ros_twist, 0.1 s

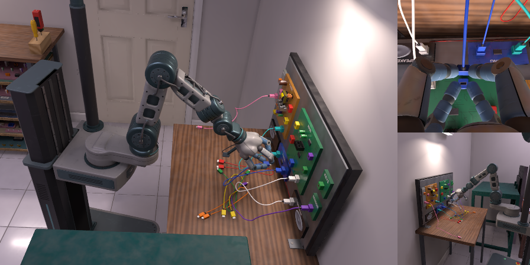R 697 80 194, 75 15 -65, 32 77 55, 24, tips 0 -23 156, 22 0 156, 0 20 157, -20 0 157. Base. Camera 528 -918 1068, -9 78 -62, 98 18 9

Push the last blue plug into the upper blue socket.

twist: {linear: {x: 0.108, y: 0.022, z: 0.001}, angular: {x: 0.00, y: -0.05, z: 0.01}}
gripper: {position: 0.009}
thumb: {thumb_x: 0.000, thumb_y: 0.000, thumb_z: 0.000}
index: {index_x: 0.000, index_y: 0.000, index_z: 0.000}
middle: {middle_x: 0.000, middle_y: 0.000, middle_z: 0.000}
ring: {ring_x: 0.000, ring_y: 0.000, ring_z: 0.000}
cmd_vel: {linear: {x: 0.000, y: 0.000}, angular: {z: 0.00}}
